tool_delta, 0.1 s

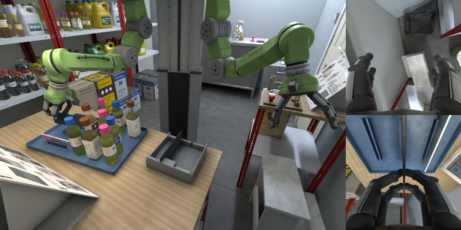R -488 371 624, -40 91 12, -30 0 -95, 0, tips 18 -5 146, 18 8 146, -18 8 146, -18 -6 146. L 398 299 444, 19 91 -38, -68 40 61, 126, tips 18 74 147, 18 -74 147, -18 -74 147, -18 74 147. Base. Camera 472, 0 52 86, 100 1 0

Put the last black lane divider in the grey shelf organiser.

R477503452496500492500t500522487i500470481m500467479r500532479 L500500500 B500500500
